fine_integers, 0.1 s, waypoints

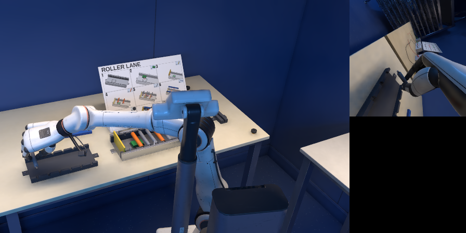R 368 641 78, 44 30 -84, -30 94 18, 1, tips 21 50 177, 23 81 178, 9 63 94, -14 59 84, -31 58 76. Base. Camera -850 386 1054, 81 -19 -55, -18 -98 7
36844,64097,7774,-3361,25939,3455,88,2127,4991,17659,2266,8138,17832,908,6279,9398,-1443,5898,8377,-3056,5757,7604,0,0,0

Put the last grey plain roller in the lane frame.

38363,59336,10323,-3237,25967,3412,0,2206,5524,17529,2310,7565,17648,904,6274,9335,-1459,5968,8301,-3056,5757,7504,9,55,0
